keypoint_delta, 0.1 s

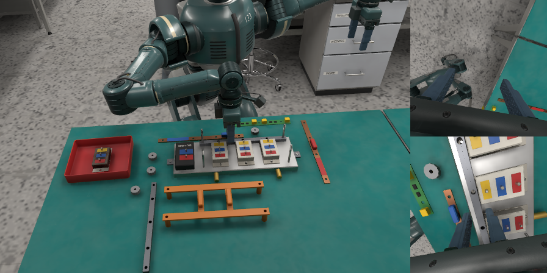R 46 720 806, 1 100 0, 4 0 -100, 26. L 484 574 1095, -3 100 -1, 11 -1 -99, 80. Base. Camera 780, -3 67 74, 100 4 0

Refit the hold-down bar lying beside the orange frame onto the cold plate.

R492460492502499500498500500 L500500500 B500500500
